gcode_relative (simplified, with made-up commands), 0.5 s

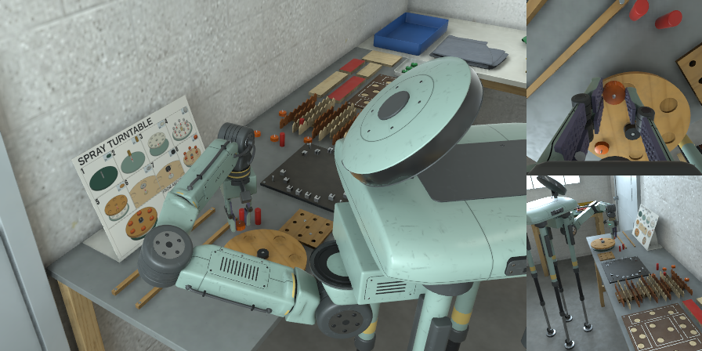R 400 -366 99, 0 -1 -100, -99 -17 0, 28. Base. Camera 468 742 992, -10 -82 -56, -99 12 -1

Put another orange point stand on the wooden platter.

G91 G1 X24.5 Y66.2 Z-19.5 A0.0 B0.0 C0.0 S0.2
